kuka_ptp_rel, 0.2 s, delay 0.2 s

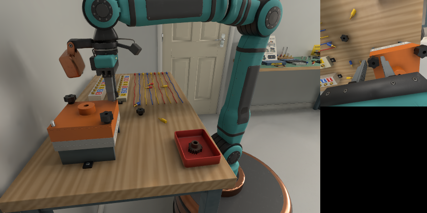R joints -31 -9 101 0 87 16, 495 263 146, 0 -1 -100, -26 96 0, 40. Camera 273 731 349, 14 -88 -45, -99 -15 -1

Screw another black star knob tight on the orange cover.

PTP_REL {A1 -0.02, A2 0.04, A3 -0.06, A4 -0.04, A5 0.14, A6 -23.45}
